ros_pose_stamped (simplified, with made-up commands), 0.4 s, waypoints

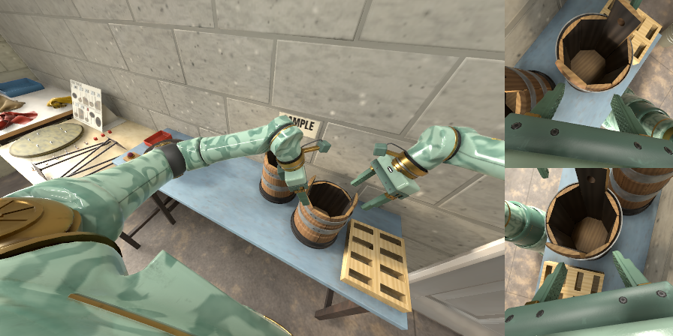R 529 -108 226, -17 39 -91, 92 40 0, 76. L 465 47 225, 16 -39 -91, -92 -38 0, 76. Base. Head 28 46. Camera 118 38 637, 62 33 -72, 47 -88 0
right_pose: {position: {x: 0.5293, y: -0.1084, z: 0.2258}, orientation: {x: -0.535, y: -0.817, z: -0.119, w: 0.179}}
right_gripper: {position: 0.0755}
left_pose: {position: {x: 0.4645, y: 0.0466, z: 0.2247}, orientation: {x: 0.812, y: -0.542, z: 0.181, w: 0.122}}
left_gripper: {position: 0.0758}
base: {forward: 0.0000, left: 0.0000, turn_left: 0.000}
head: {pan: 0.490, tilt: 0.796}

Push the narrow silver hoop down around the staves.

right_pose: {position: {x: 0.5263, y: -0.1018, z: 0.2074}, orientation: {x: -0.536, y: -0.817, z: -0.120, w: 0.178}}
left_pose: {position: {x: 0.4672, y: 0.0400, z: 0.2066}, orientation: {x: 0.813, y: -0.542, z: 0.177, w: 0.120}}
base: {forward: -0.0002, left: 0.0000, turn_left: 0.000}
head: {pan: 0.488, tilt: 0.797}
